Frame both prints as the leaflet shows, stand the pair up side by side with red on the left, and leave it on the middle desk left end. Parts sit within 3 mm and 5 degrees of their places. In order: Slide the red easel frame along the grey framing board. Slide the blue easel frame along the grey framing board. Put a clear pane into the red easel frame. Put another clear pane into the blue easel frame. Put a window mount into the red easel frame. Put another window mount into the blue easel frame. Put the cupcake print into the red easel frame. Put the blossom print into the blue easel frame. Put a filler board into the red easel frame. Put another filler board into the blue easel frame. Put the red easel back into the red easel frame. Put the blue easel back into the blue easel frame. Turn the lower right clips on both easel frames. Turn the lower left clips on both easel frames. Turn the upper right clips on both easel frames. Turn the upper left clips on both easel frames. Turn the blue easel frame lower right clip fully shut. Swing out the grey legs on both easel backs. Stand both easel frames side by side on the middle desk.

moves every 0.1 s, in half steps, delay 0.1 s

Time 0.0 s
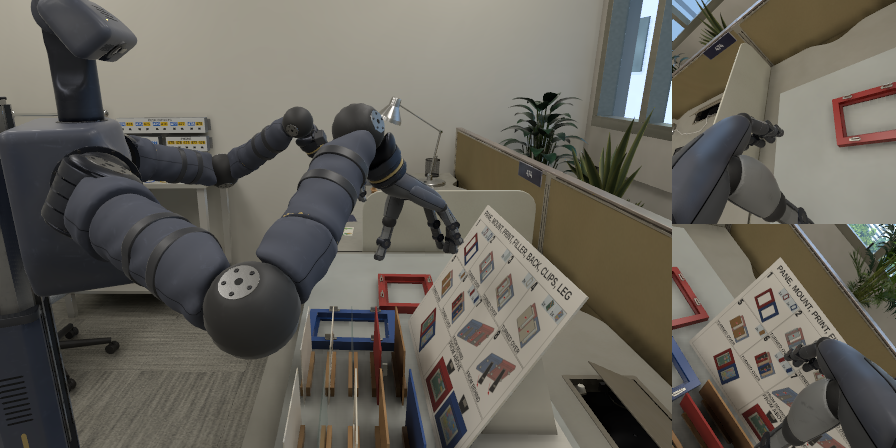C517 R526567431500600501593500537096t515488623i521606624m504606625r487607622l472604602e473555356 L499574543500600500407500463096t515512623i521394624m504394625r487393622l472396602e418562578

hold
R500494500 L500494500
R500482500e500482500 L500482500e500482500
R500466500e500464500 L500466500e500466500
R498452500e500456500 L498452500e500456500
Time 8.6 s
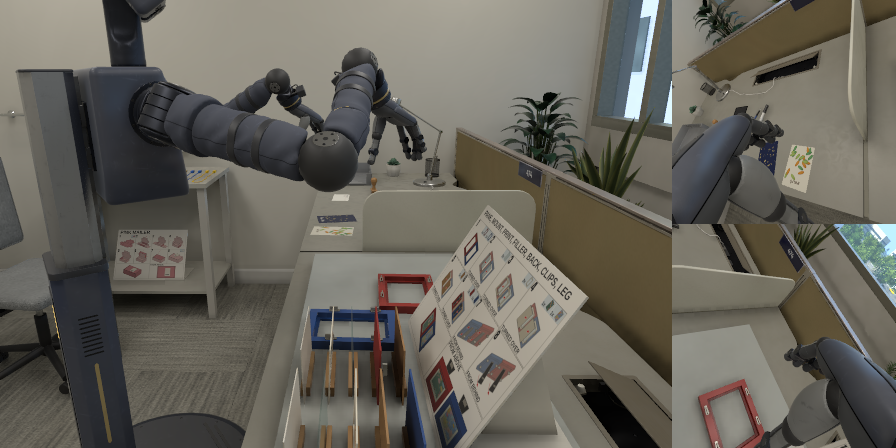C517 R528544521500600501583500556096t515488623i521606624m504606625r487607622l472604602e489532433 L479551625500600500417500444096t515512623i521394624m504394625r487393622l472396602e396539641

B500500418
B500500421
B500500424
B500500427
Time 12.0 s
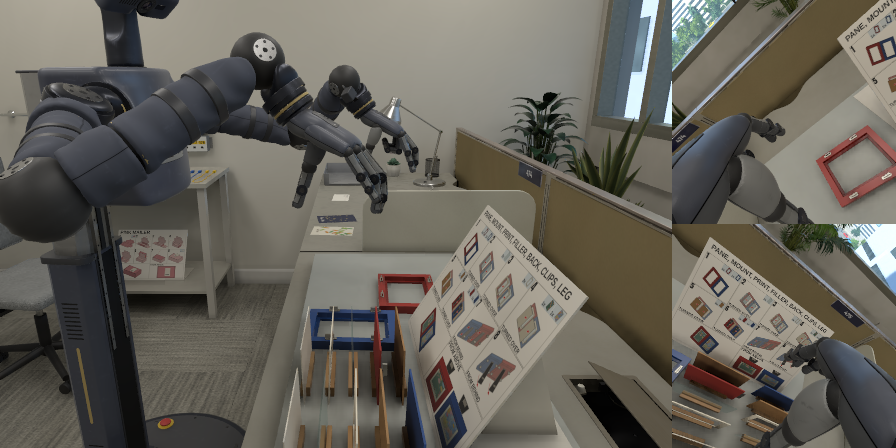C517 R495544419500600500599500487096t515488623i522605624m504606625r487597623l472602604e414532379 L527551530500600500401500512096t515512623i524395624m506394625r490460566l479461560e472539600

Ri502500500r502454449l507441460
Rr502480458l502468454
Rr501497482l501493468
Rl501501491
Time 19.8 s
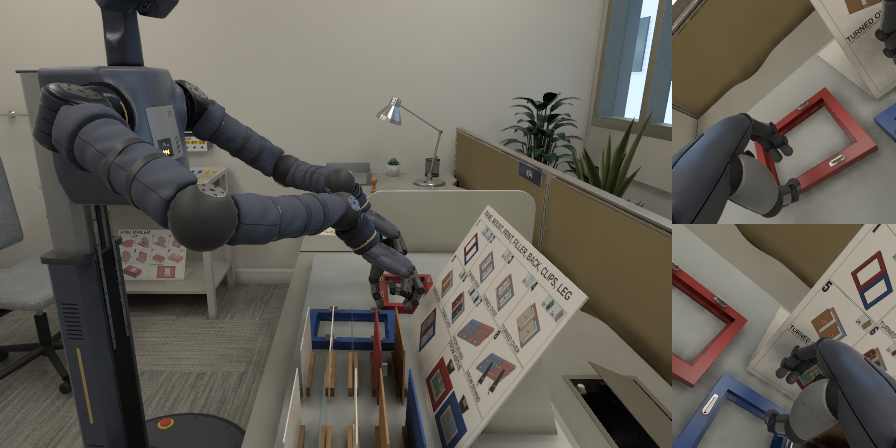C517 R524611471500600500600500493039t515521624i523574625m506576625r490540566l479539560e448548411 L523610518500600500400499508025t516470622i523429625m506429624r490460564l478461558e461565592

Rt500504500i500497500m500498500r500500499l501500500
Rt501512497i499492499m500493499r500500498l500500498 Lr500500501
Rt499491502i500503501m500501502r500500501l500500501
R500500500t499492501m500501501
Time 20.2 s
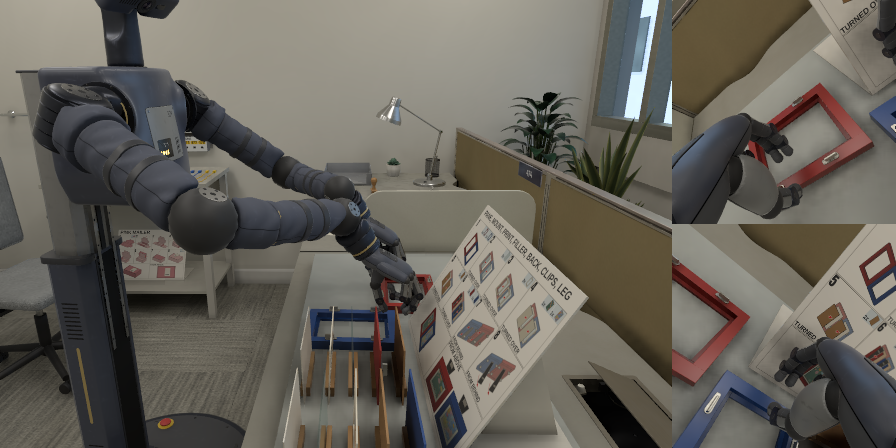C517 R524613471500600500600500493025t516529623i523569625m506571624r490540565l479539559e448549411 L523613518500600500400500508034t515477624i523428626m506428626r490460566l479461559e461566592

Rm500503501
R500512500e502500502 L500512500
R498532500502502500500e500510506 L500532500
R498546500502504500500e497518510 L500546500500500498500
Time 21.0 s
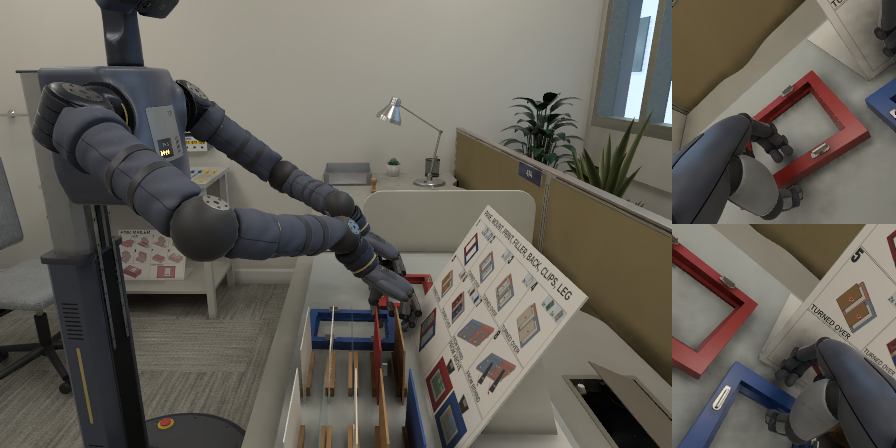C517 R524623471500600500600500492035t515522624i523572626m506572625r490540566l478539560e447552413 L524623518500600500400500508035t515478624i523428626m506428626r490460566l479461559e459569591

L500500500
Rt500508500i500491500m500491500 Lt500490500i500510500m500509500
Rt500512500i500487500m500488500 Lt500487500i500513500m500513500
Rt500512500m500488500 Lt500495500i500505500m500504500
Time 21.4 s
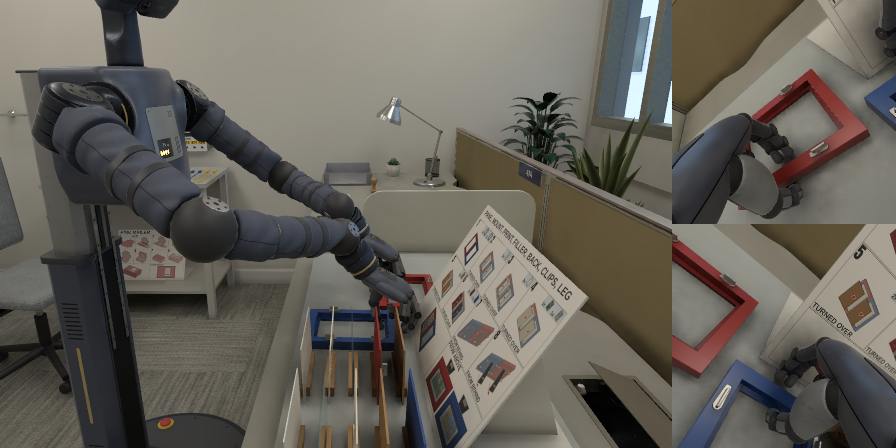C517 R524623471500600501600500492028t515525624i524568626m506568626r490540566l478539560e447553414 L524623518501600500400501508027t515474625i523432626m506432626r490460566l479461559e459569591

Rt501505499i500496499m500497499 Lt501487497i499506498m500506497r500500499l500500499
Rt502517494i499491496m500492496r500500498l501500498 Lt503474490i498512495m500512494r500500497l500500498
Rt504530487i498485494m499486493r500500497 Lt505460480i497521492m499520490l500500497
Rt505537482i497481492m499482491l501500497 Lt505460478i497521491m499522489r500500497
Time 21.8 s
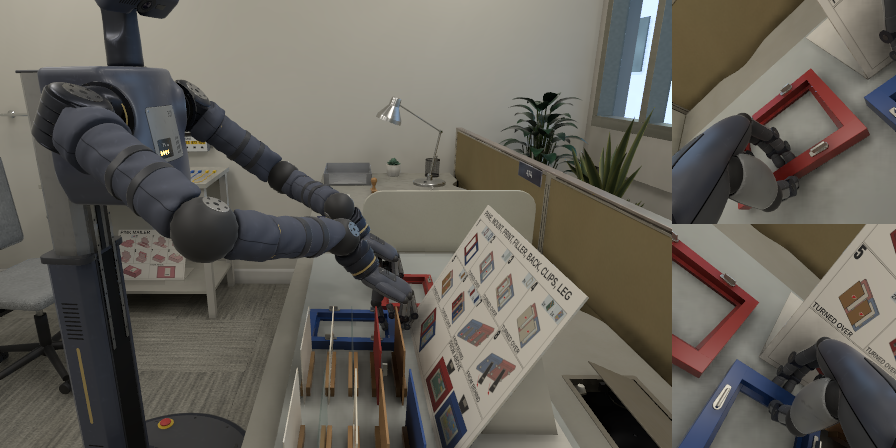C517 R524623471500600501600500492012t515533623i524560625m506561625r490540565l479539559e447553414 L524623518501600500400501508014t515467624i523439625m506436625r490460564l479461558e459569591

Rt505537480i496480491m499482490r500500497 Lm499523489r500500497l501499497
Rt505538480i496479491m499481490r500500497l501500497 L495500508500506502500t507461479r500500497
Rt504535482i497480492m498482491 L488500523500518502500m499523488r500500497l501499498
Rt504533484i498482493m496483492r500500497l500500498 L483502538500528502500t505464481i500520491r500500497l500500498
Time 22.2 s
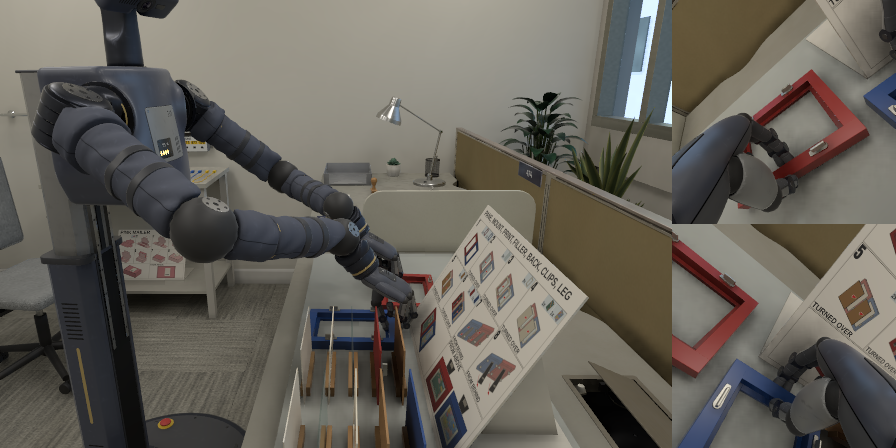C517 R524623471500600501600500492010t516534623i523560625m510560624r490540561l479539556e447553414 L523622519501600500401501511013t515465623i521439625m509436626r490460561l479460555e458569592

Rt503529486i497485494m495486493l500500498 L478502546500534502500t505466482i500519492m496522488l500500498
Rt502525490i497488496m496488495r500501497l500500498 L476500548500536502500t504468484i500518493m496521489r500499497l500500498
Rt503521492i498489496m498490495l500501498 L478500546500538502500t505469486i498516494m497520490l500499498
Rt503519494i498490497m499490496l500501498 L480502546500538502500t504470486
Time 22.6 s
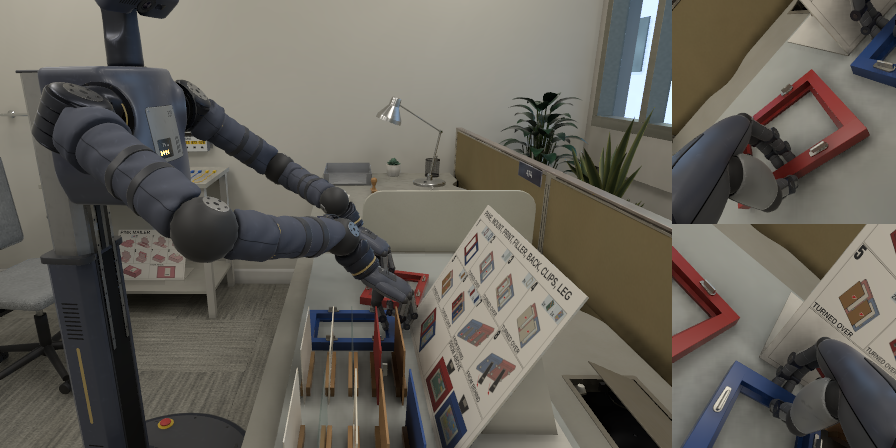C517 R524623471500600501600500492011t515534624i524560625m507560625r491540558l479539553e447553414 L518623528501600500406501535013t516466624i524438625m504436626r490460558l479460552e455565605

Rt503517494i498491497m499491496r499501498 L482502546500536502500m500519491r499499499
Rt502516494l500501499 L482500546500536502500t502471487m500518491l500499499
Rt502516494i499492497m499492496r499501499 L482500546500536502500r499498499
Rt503517494i499491497r500502499l500501499 L484502543500536502500e495454541
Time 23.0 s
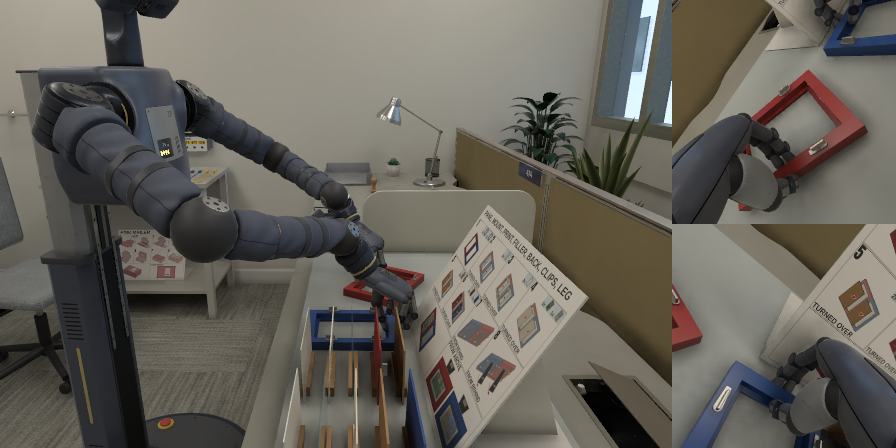C517 R524623471500600501600500492012t515533624i523560625m507560625r490541556l478541551e447553414 L514623538501600499419501559013t516466624i522438625m504436626r490459557l478458551e451558616

Rt503522492i499489496m499490496 L484502543502538502500e497454534
R495500512t504525490i498488495m499488495 L485500543502538502500
R489500537t504526489i498487495 L483500542500536502500t502470486i499518493m501519491
R483500562500498500500m499487494 L485500539500536502500
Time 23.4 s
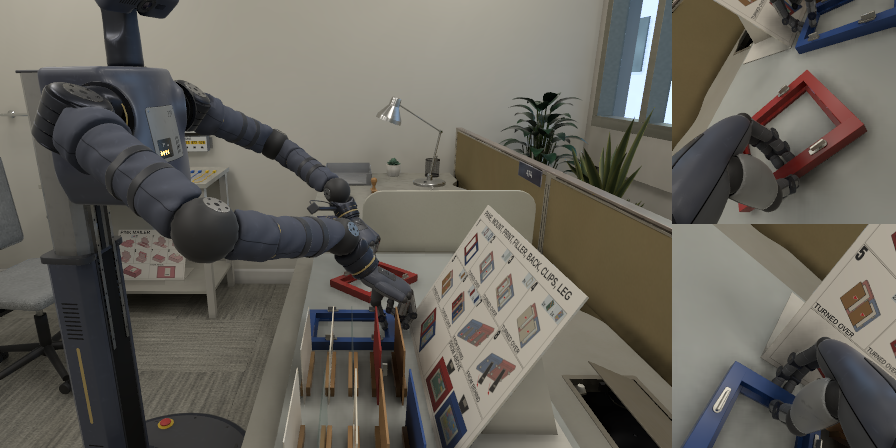C517 R523623472500600501600500492011t514533624i524559625m506560625r490543556l478542551e447553414 L511623547501600499438501578013t516466624i522438625m504436626r490457556l478458551e449550624

R478498578 L487500539502538502500
R477498582500498500500e520512545 L487502537502538502500
R477500582500498500500t504525491i498488496e520510549 L487502535502538502500t501470487i497516494
R480498572500498500500t504524491i498489496m500488495e516508545 L487500535502538502500
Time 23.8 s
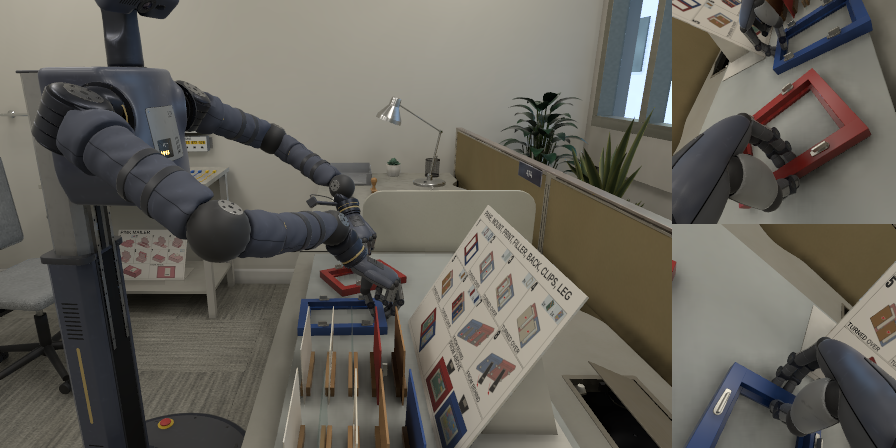C517 R519623488500600501600500493011t514534624i524559625m506560625r490543556l478542551e450556422 L508623555501600499460501592014t516466624i524439625m506436626r490457556l478458551e447546628

R483498558t504523491m500489495 L487500535500538502500t501471487m500518491
R489500535t502512496i499495498m500494498 L487502533500538500500
R495500514t500500499i500500499m499500500 L487502531502538500500t501472488i498515494
R498492502t500499500i500502500m499501500 L489500531502538500500
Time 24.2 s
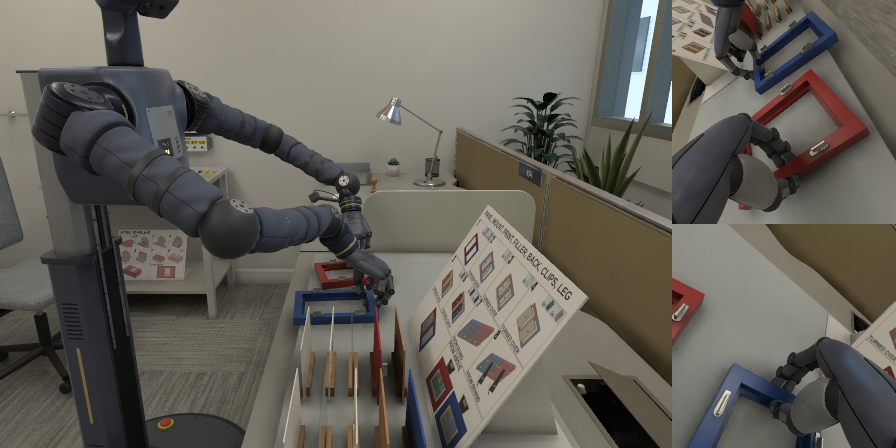C517 R515623499500600501600500494012t514533624i524559625m506561625r490543556l478542551e453558430 L506623562501600499487501599014t516466624i523439625m507436626r490457556l478458551e445546629

R500480498t500498500i500503500m499503500 L488500529502538500500
R500466498t500497500i500504500m500504499 L488500527502538500500
R500456500t501493500i500508500m500508500r500499502l500499501 L488500527502538500500
R500464500t501493500i500508500r500497503l501498505 L490500525502534502500t501472488
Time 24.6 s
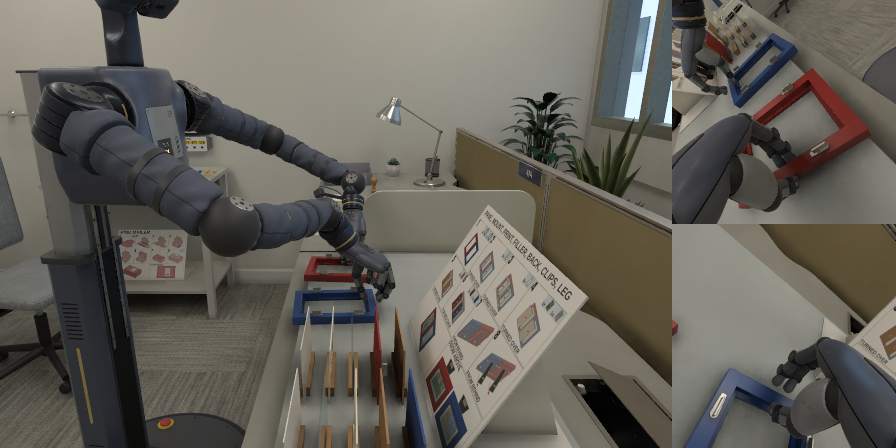C517 R515618499500600501600500494019t514530624i524563625m505564625r490543556l478542551e453556429 L503623568501600499514501599014t515467624i524439625m507436626r490457556l478458551e446546628

R500482500m501505500r500498506l500499504 L492500521502528502500
Rr500499504l501498504 L495500514502518500500t500486495i499507497m499509496
Rl500499504 Lt501500500i500499500m500501500
Rr500500502l501499504 Lt500502500i500498500m500498500
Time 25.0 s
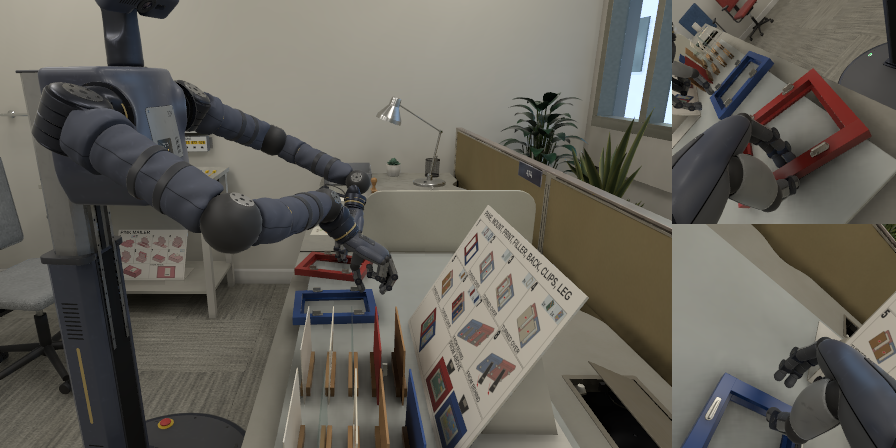C517 R516614499500600501600500494031t515524624i524570625m506570625r490541561l478539555e454555428 L502623572500600499531501595014t515467624i524439625m507436626r490457556l478458551e447547627

Rr500500502l500501503 Lt500503500i500497500m500497500
Rr500500502l501500502 Lt500503500i500496500m500496500
Rr500500502l500500501 Lt500508500i500493500m500493500r500501502l500501501
Rr500500502 Lm500496500r501503503l501502505
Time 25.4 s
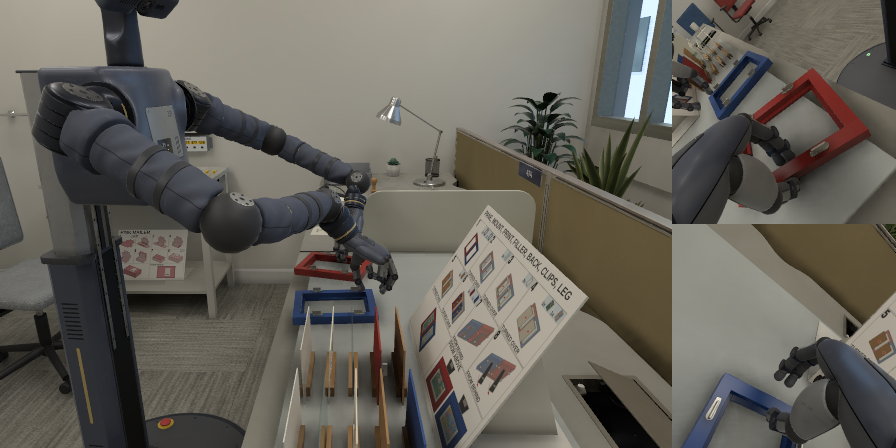C517 R515614499500600501600500494031t514524624i524570625m506570625r490541563l479539559e454555428 L502623572500600500531500595021t515470624i524435625m507433626r490457556l478458551e447547627

Rr500500502 Lr500502506l500501504
L500500500i500498500r500501504l501502504
Lr500500503l500501504
L500492500r500500502l501501504
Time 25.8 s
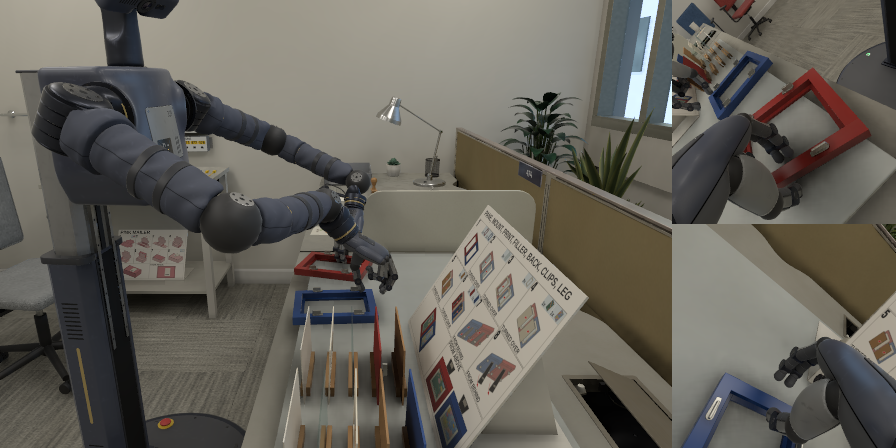C517 R515614499500600501600500494031t514524624i524570625m506570625r490541565l478539559e454555428 L502623572500600500531500595032t515476624i524430625m507429626r490460561l478460555e447547627

L500480500r500500502e502484506
L500466500r500500502
L500458500r500500502l500500501
L498464500r500500502
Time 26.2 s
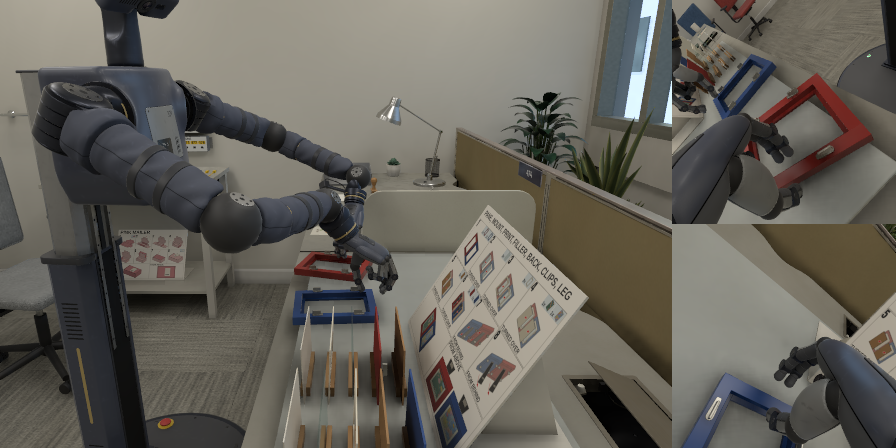C517 R515614499500600501600500494031t514524624i524570625m506570625r490541565l478539559e454554428 L502618572501600500531500595032t515477624i524430625m507429626r490460564l479461559e447544628

Lr500500502
L500496500
hold
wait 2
R494486480i499501500 L505480514500496500500
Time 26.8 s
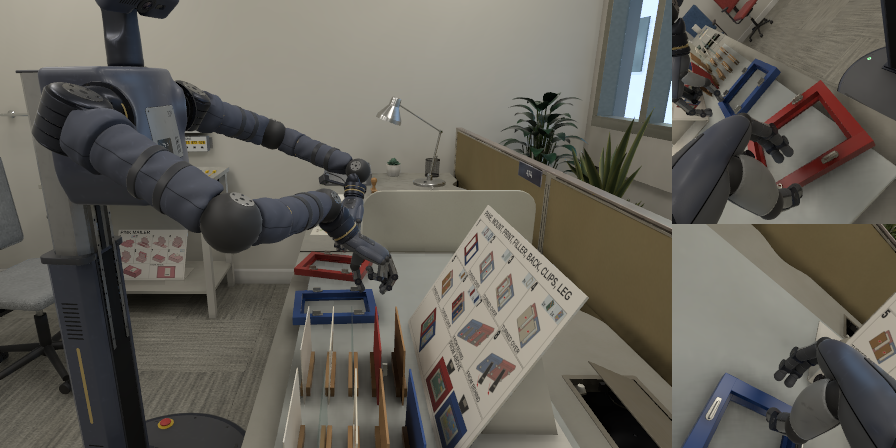C517 R515614499500600501600500494031t514524624i524570625m506570625r490541565l478539559e454555428 L501615572500600500531500595032t515477624i524430625m507429626r490460566l479461559e447542630

R491470461500500498500t501505500i499498500m500498500e492478456 L510460527500492500500
R487456439500500496500t500501500i500498500 L513442541500488500500
R482452427500498496500t501509498i500496499m500496499r500500499l501500499 L514434547500486500500
R479452417500498496500t500500501i500499500m500499500r500500501l501500500 L518426553500484500500
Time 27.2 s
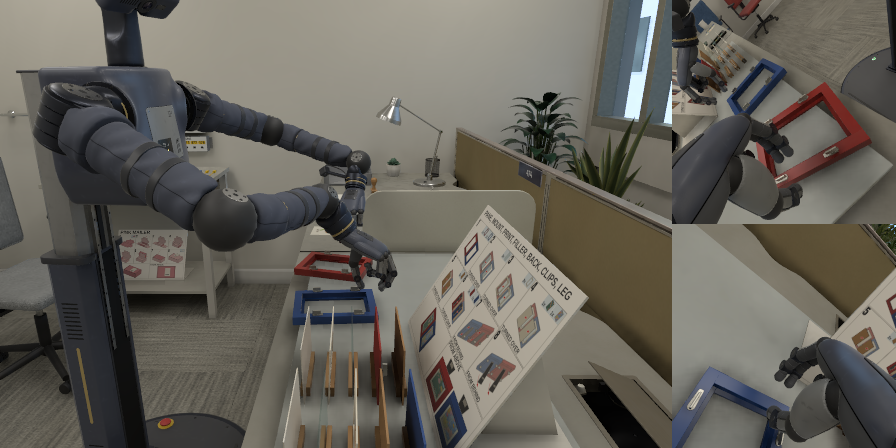C517 R514609492502600501600498494028t515526624i523569625m506569625r490541565l478539559e452551420 L503608577500600500526500597032t515477624i524430625m507429626r490460566l479461559e445539632

R479456411500500496500t501507499i499497500m500497499r500500499l500500499 L521424555500482500500
R478464407t500498501i500500501m500499501r500500501l500500501e453466422 L521422555500482500500
R480470407498500498500t501507499i500497500m500496500r500500499l500500499e448466424 L519424555500482502500
R478478405498498496500t501516495i499492498m499492498r500500497l500501498e440470429 L519424557500482500500
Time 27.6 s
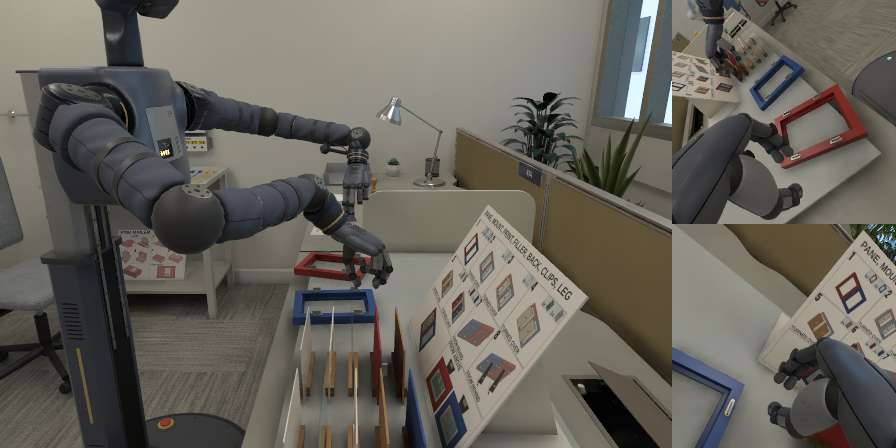C517 R510600473505600500600495494020t516531623i523566625m506566624r490541565l479539559e443545403 L507592589500600500513500599032t515477624i524430625m507429626r490460566l479461559e440533637

R478484403500498496500t500501500i500498500m500499500r500500501l500501500e432470431 L519426555500484500500
R478488401500500496500t500507498i500495499m500496499r500500499l500500499 L518430553500484500500
R478490403500500496500t499490503i501502501m500502502r500500502l500499502 L518440547500486502500
R479496409t500497501m500500501 L515458541
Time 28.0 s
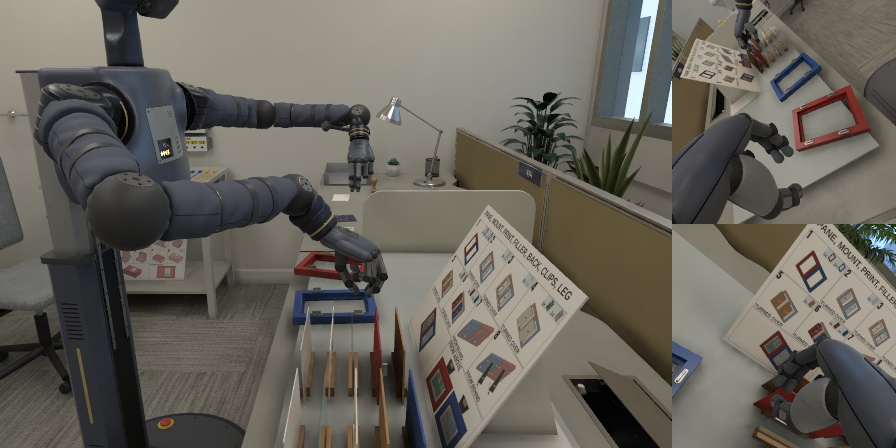C517 R506596453508600500600492495010t516537622i523562625m506562624r490540565l479540558e430539389 L511576601500600499501501600032t515477624i524430625m507429626r490460566l479461559e438527639

R481502419500500498500t499493502i500503501m500502501 L513476533502496500500
R485510439500500498500i500500501 L508492519
R490512457
R496510478i500499500 L500500500500500500500
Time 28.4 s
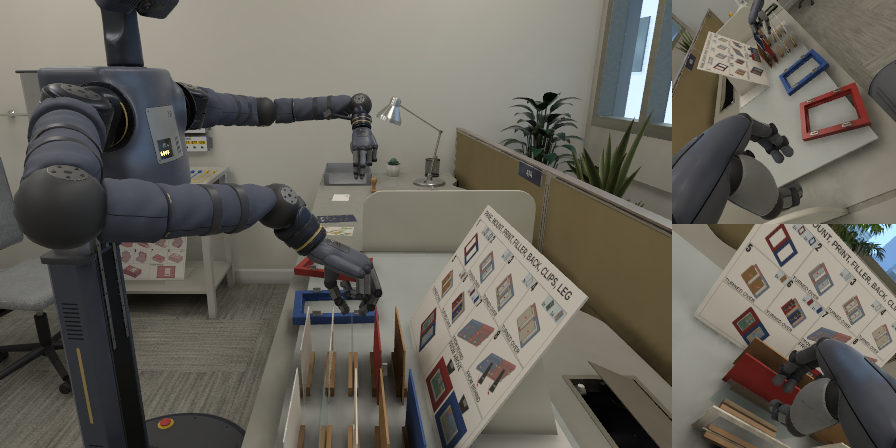C517 R502596436510600500599490496016t515532624i523564625m506563625r490541566l478539560e416535380 L514570608500600500496500600032t515477624i524430625m507429626r490460566l479461559e439526639

R499504492
hold
hold
R500516502
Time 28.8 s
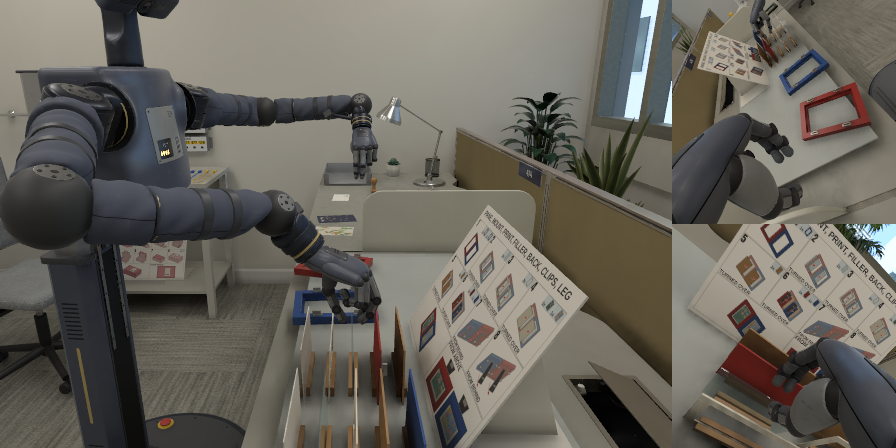C517 R501597433510600499599490496017t515531624i523562625m506563625r490541566l478539560e414535380 L514570608500600500496500600032t515477624i524430625m507429626r490460566l479461559e439526639

R500532502
R498538502
R500532500
R500518500
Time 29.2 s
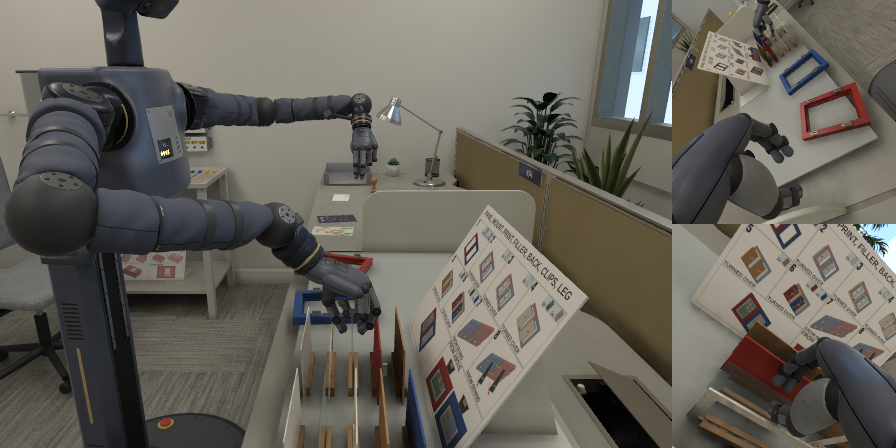C517 R501602433510600499599490496017t515531624i523562625m506563625r490541566l478539560e414537380 L514570608500600500496500600032t515477624i524430625m507429626r490460566l479461559e439526639

hold
hold
Rt500503500i500496500m500496500
Rt500504500i500495500
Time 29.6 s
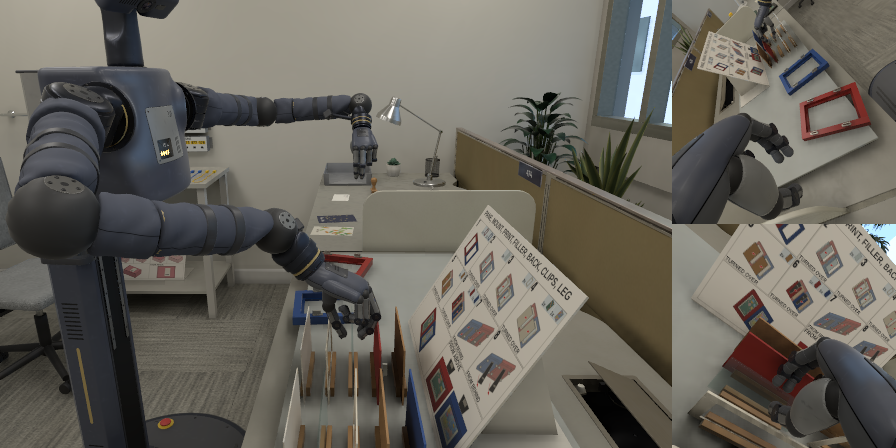C517 R501605433510600499599490496017t515531624i523562625m506563625r490541566l478539560e415538381 L514570608500600500496500600032t515477624i524430625m507429626r490460566l479461559e439526639

Ri500495500m500495500
Rt500504500i500495500m500495500
Rt500503500i500495500m500495500
Rt500503500i500495500m500495500
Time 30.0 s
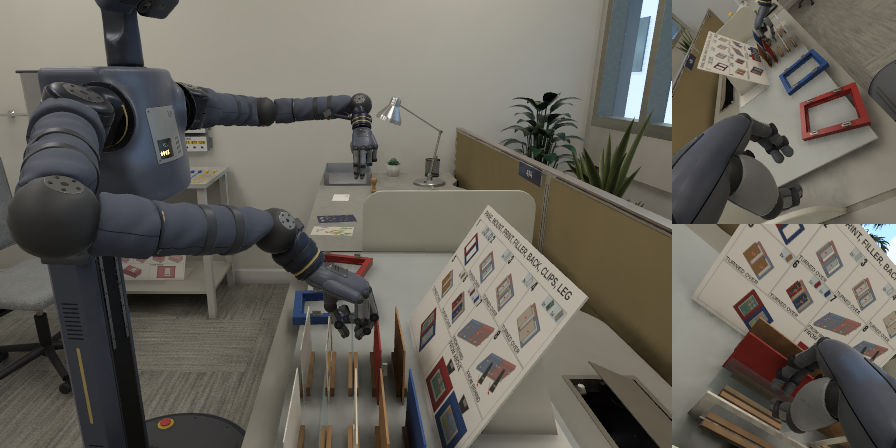C517 R501605433510600499599490496007t515535624i524557625m506558625r490541566l478539560e415538381 L514570608500600500496500600032t515477624i524430625m507429626r490460566l479461559e439526639

Rt500503500i500495500m500495500
Rt500504500m500496500
Rt500501500i500498499m500499500
Rt501507498i499496498m500498498l501501499
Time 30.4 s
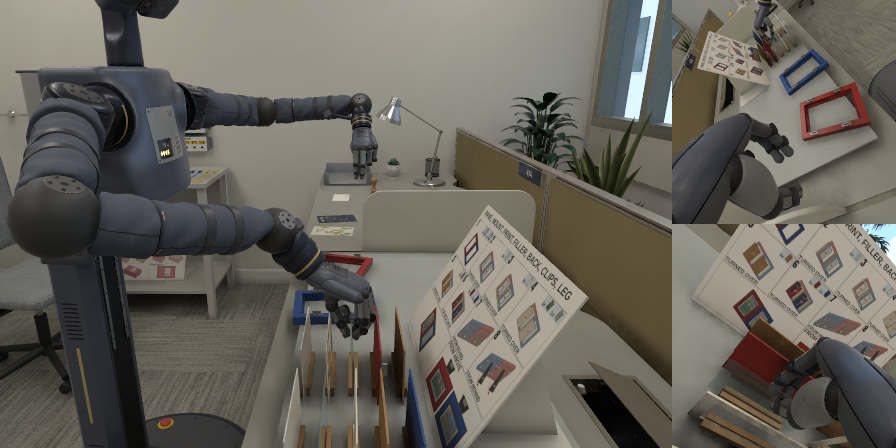C517 R501604433510600499599490496000t515538625i524552626m506552626r490541566l478539560e415538381 L514570608500600500496500600032t515477624i524430625m507429626r490460566l479461559e439526639

Rt502514494i498493496m499494496r500500497l501501497
Rt502519492i497490496m499492495
R500496500
R500474500m500492496r500500497l500500498e500486496
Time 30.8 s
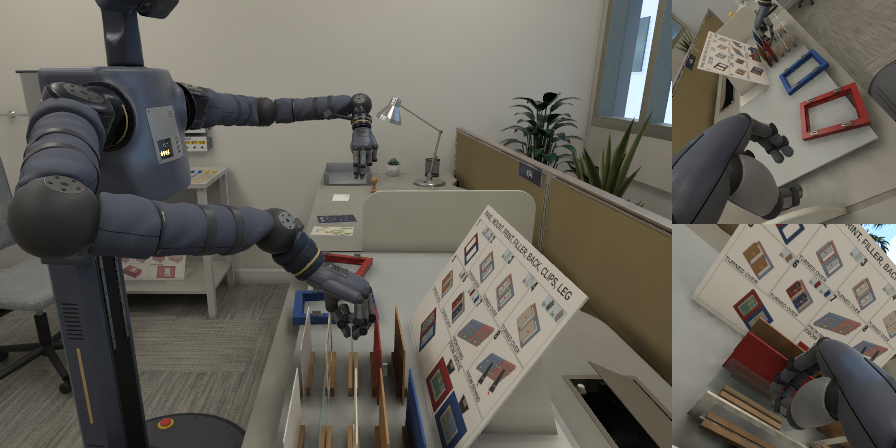C517 R501605433510600499599490496000t515540623i523552625m506552624r490541563l479540557e415538381 L514570608500600500496500600032t515477624i524430625m507429626r490460566l479461559e439526639

R500452502l500500498e499474492
R497444518500494498500i498490496r500500497l500500498 Le500496500
R497450540500488498500r500500497l501501498
R498464570498480500500
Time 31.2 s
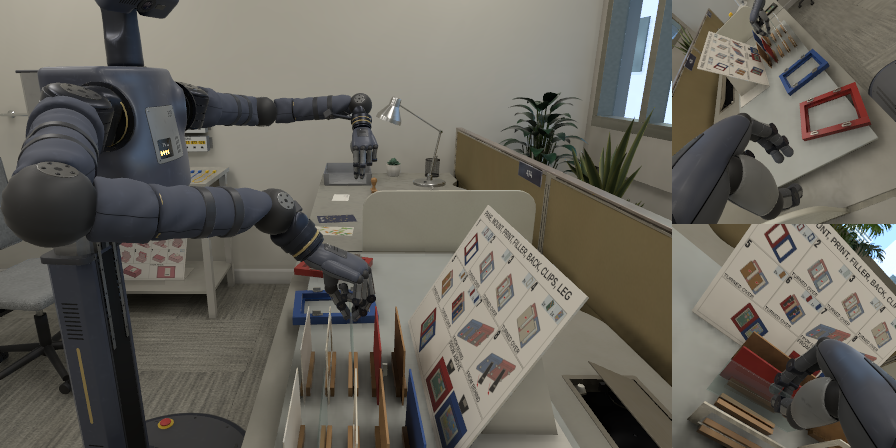C517 R501595436511599500599489498000t515540624i524551625m507552624r491540560l479540555e415534380 L514569608500600500496500600032t515477624i524430625m507429626r490460566l479461559e439526639

R498476595498474500500r499501497l500501498
R499484606500470498500
R499490606500468498500
R497496609500468498500i497491496r500501499l500501498
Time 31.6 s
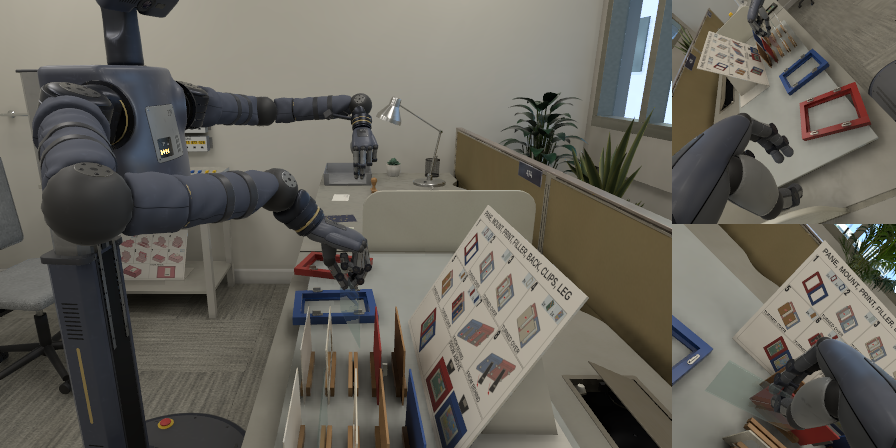C517 R501591455511599501598489517000t515540624i524551625m507552625r490541557l479541552e423535384 L514570608500600500496500600032t515477624i524430625m507429626r490460566l479461559e439525639

R495498609500468498500e562512543
R497500609500470498500e562508545
R497500607500470498500r500501499e560510551
R497500607500468498500e557510556 Le500492502
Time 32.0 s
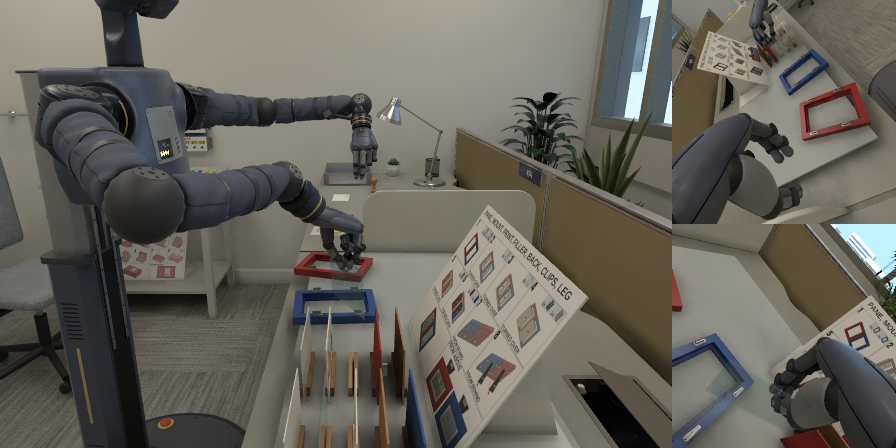C517 R500590479512599503591488539000t515540624i523551625m507552625r490542557l478542551e435538393 L514570608500600500496500600032t515477624i524430625m507429626r490460566l479461559e439526639

R497500607500468498500e555510560
R497498607500470498500e553506562
R497500609500470498500e552506568
R497500609502470498500e548504570
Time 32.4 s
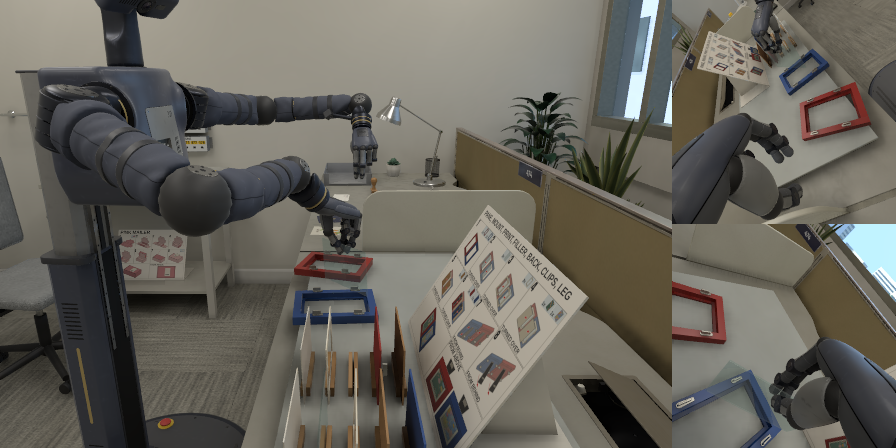C517 R499590502512599505580487559000t515540624i523551625m507552625r490543556l478542551e447540406 L514570608500600500496500600032t515477624i524430625m507429626r490460566l479461559e439525639

R497500607502470498500e546498574
R497500607502470498500
R497498607502468498500
R497500607500468498500
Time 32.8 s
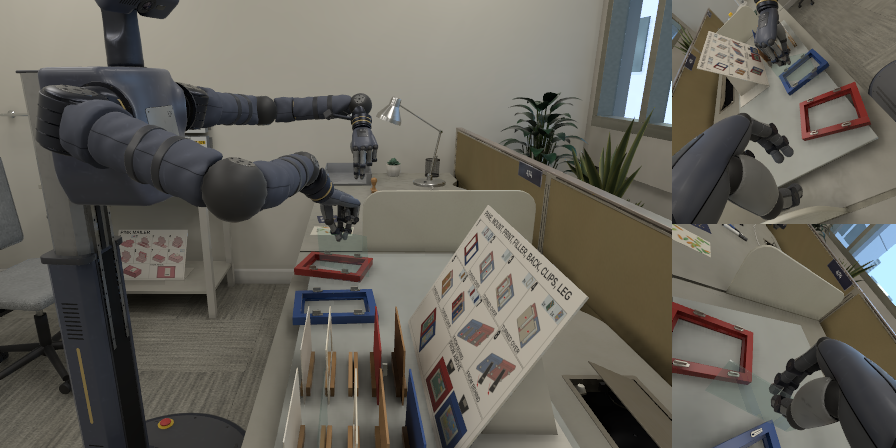C517 R498591522512599508566486574000t515540624i523551625m507552625r490543556l478542551e457540422 L514570608500600500496500600032t515477624i524430625m507429626r490460566l479461559e439525639

R497500607500470498500
R497502607502470498500e525490590
R499506604502470498500e519490591
R498512598502472496500
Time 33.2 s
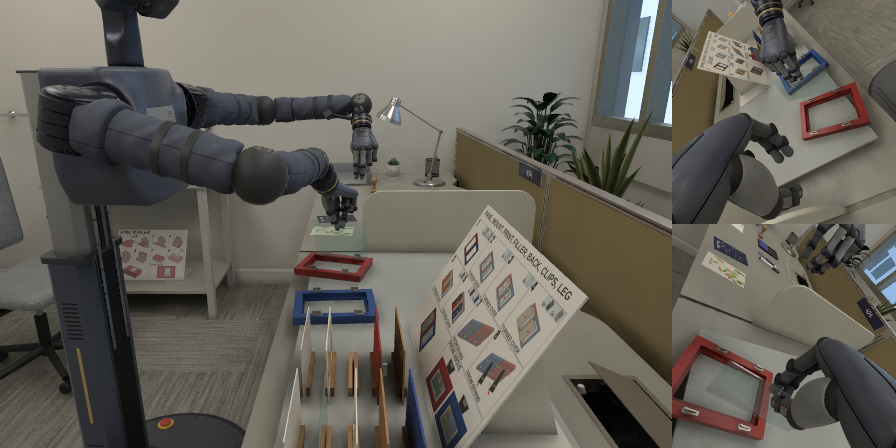C517 R497591548511599511545485588000t515540624i523551625m507552625r490543556l478542551e464538440 L514570608500600500496500600032t515477624i524430625m507429626r490460566l479461559e439525639

R497516591502476498500e499524586
R498518570502486498500e491532567
R498518548502494500500
R500510522
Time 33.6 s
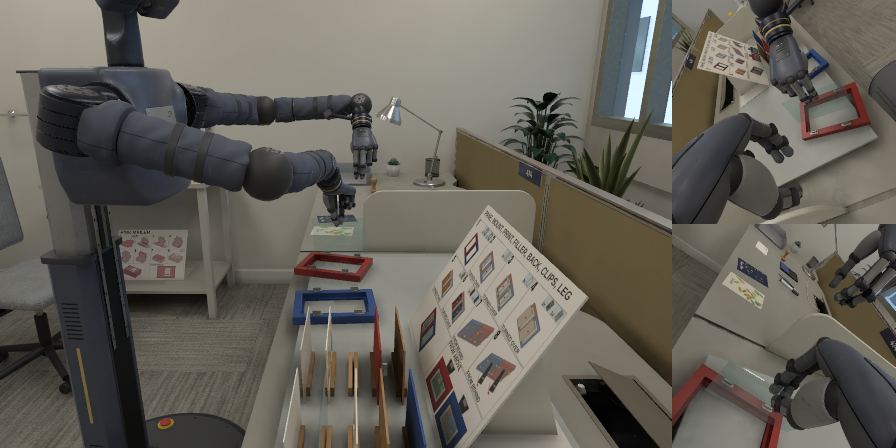C517 R497595566510599513532484594000t515540624i523551625m507552625r490543556l478542551e464541458 L514570608500600500496500600032t515477624i524430625m507429626r490460566l479461559e439525639

R500502506
hold
hold
hold
hold
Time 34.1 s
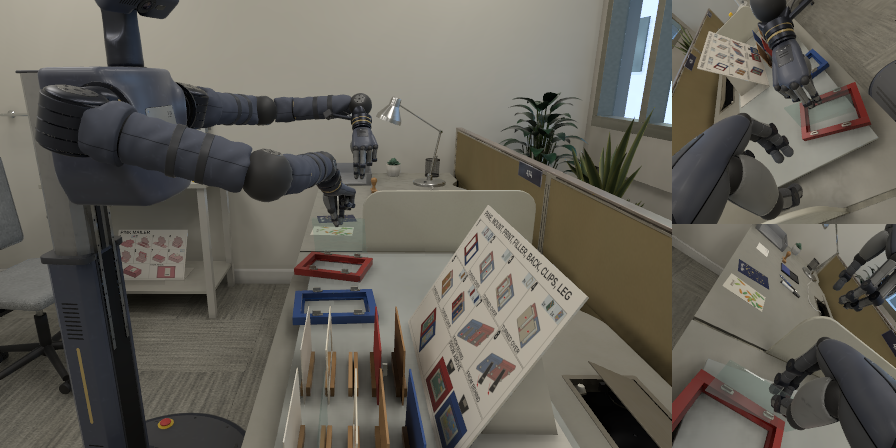C517 R497595567510599514531484594000t515540624i523551625m507552625r490543556l478542551e464542462 L514570608500600500496500600032t515477624i524430625m507429626r490460566l479461559e439525639

R498512500504502498500
R494524500508506495500
R492526501508506497500
R494518500506506498500
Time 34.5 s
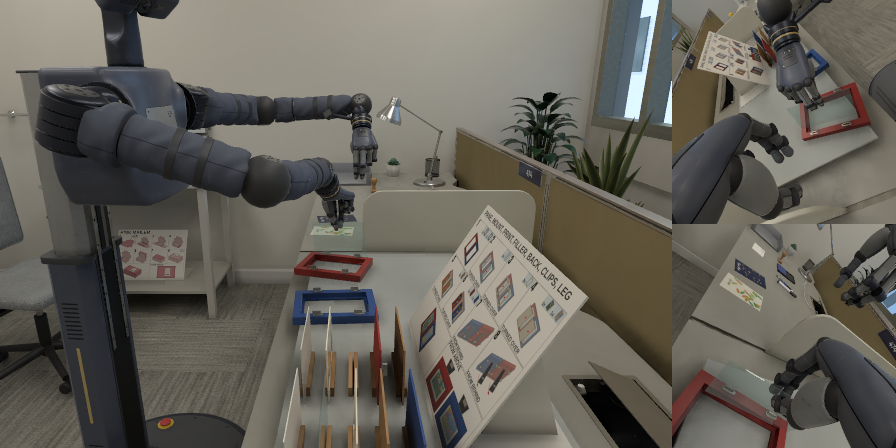C517 R496599568512598517533480592000t515540624i523551625m507552625r490543556l478542551e463545461 L514570608500600500496500600032t515477624i524430625m507429626r490460566l479461559e439525639

R497510506
R495506510
R501510508502500504500
R508516501503498508500t502514495i499494497m499494497e495512506
